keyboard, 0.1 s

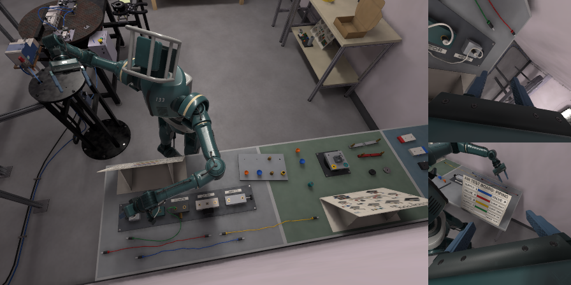R -628 738 697, 39 58 -72, -70 -32 -64, 110. L -376 1017 177, -65 75 -13, -60 -61 -51, 52. Base. Camera 2099, 2 88 48, 100 -3 0

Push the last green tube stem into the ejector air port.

L> a3 f9 s7 i4 q4 j1
